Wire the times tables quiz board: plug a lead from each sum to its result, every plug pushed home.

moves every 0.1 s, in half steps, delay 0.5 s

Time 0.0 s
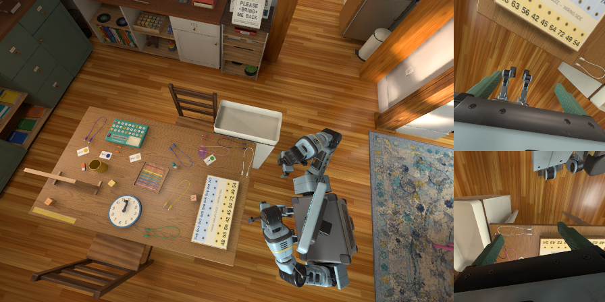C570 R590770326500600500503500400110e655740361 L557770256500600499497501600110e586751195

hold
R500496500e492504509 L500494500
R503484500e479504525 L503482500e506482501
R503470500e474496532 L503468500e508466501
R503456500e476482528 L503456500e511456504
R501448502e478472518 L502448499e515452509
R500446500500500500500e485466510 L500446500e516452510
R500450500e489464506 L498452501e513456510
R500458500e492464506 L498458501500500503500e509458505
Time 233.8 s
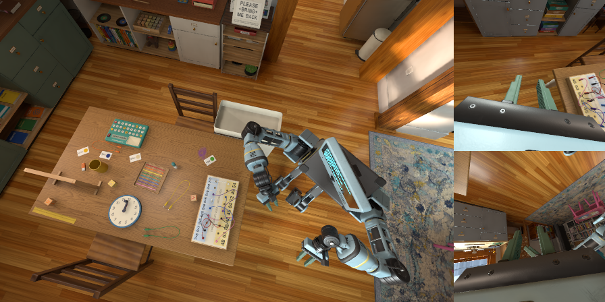C570 R578765267543571444579500561032e546748372 L607765203462571440416500554032e697736201

B431500570
B429500572
B427500574
B426500575
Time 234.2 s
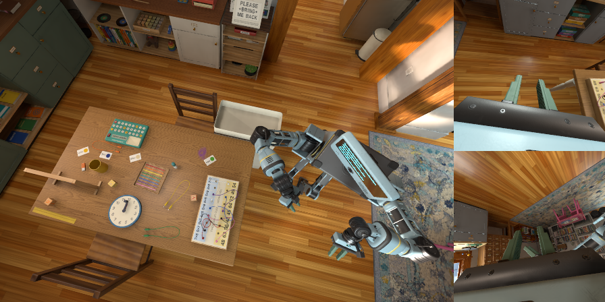C570 R609765267553571453567500574032e559748365 L650765210474571434407500537032e738736224

B425500576
B424499577
B424499577
B424500578
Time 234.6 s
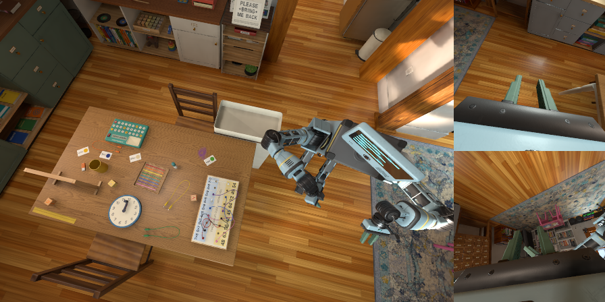C570 R640765274560571463552500585032e575748360 L690765225486571431402500520032e779736260

B423500578
B423499578
B424499577
B425500576
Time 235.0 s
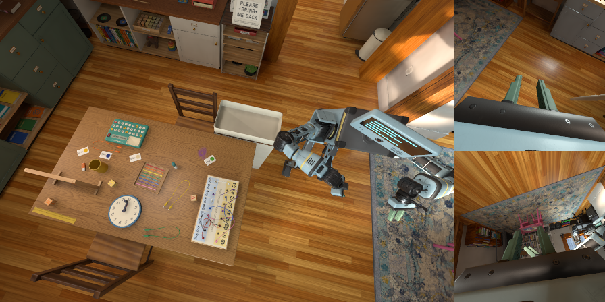C570 R680765292568571480529500596032e593748358 L741765257504571429400500494032e814736307

B425500576
B426500575
B428500574
B430500572
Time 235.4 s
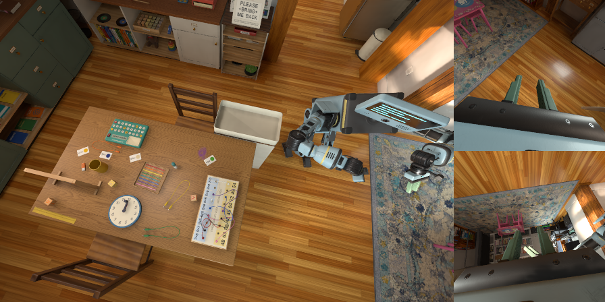C570 R711765316570571496506500600032e611748361 L779765297520571432404500471032e838736363

B431500570
B433500568
B435500565
L499500498 B437501563
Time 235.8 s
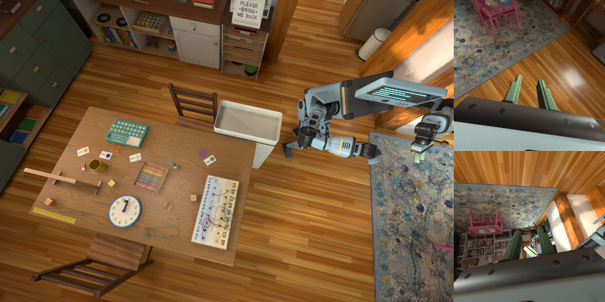C570 R735765347570571512483500599032e627748368 L806765344535571439413500450032e849736421

B440501561
B443501558
B446501555
B449501552
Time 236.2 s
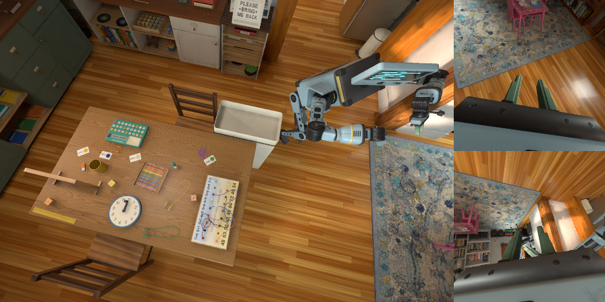C570 R751765380566571526463500593032e641748377 L820765391547571447426500433032e846736476

B453501548
B456501545
B459501541
B463501538
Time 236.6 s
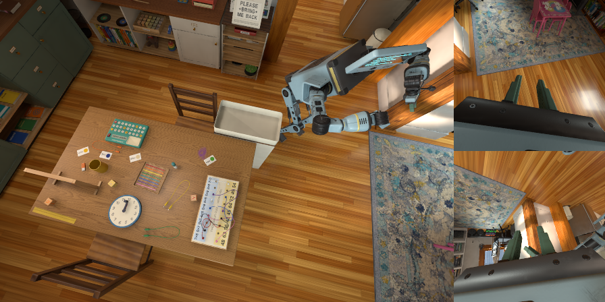C570 R758765410560571538446500584032e651748388 L825765434556571457439500421032e835736522

B467501534
B471501530
B475501525
B479501521
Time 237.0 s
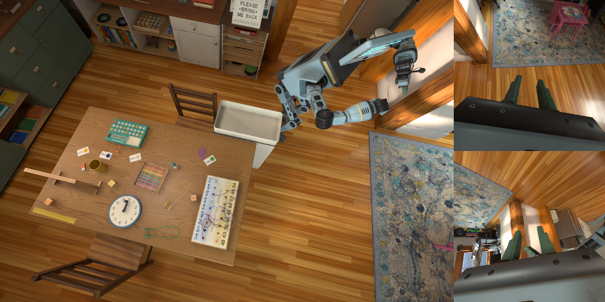C570 R761765435554571546435500576032e658748397 L823765469562571466451500413032e820736557

B483501517
B487501513
B491501509
B495500505
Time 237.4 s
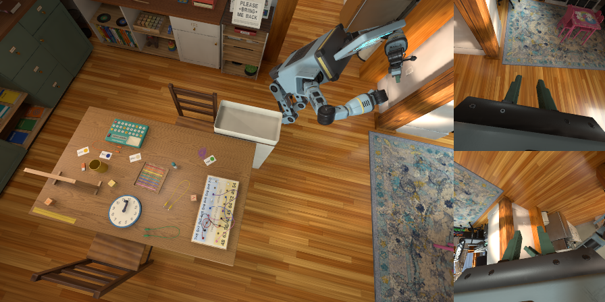C570 R760765453548571551427500568032e662748404 L818765493565571472461500408032e806736581

hold
hold
hold
hold
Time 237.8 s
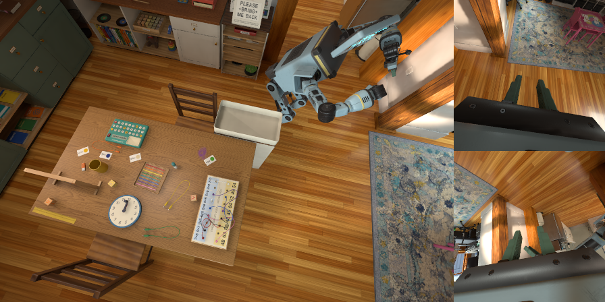C570 R758765462546571554424500564032e663748408 L814765505567571476466500406032e798736592

hold
hold
hold
hold
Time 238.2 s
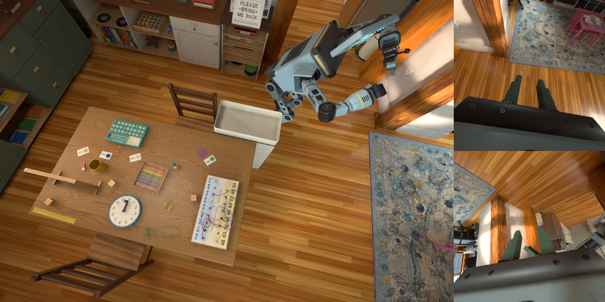C570 R758765463545571554423500564032e663748409 L814765507567571477467500406032e796736594

B498500500
B495499501
B491498501
B488497501
B485496502
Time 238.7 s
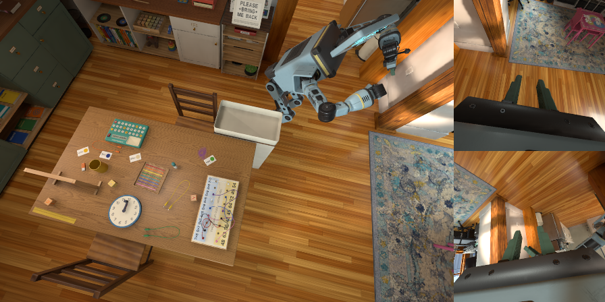C570 R758765463545571554423500564032e663748409 L814765507567571477467500406032e796736594

B481495503
B477494503
B474494503
B472493503
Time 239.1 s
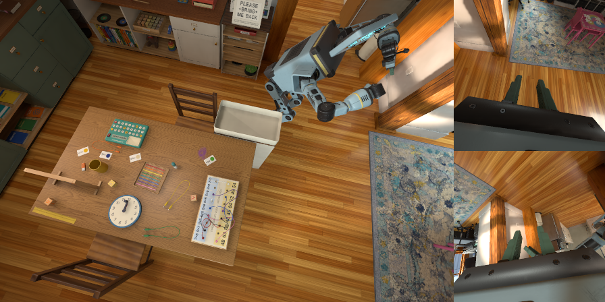C570 R757765464545571555423500564032e662748410 L812765508567571477467500406032e794736595

B469492504
B465491505
B462491505
B459490505
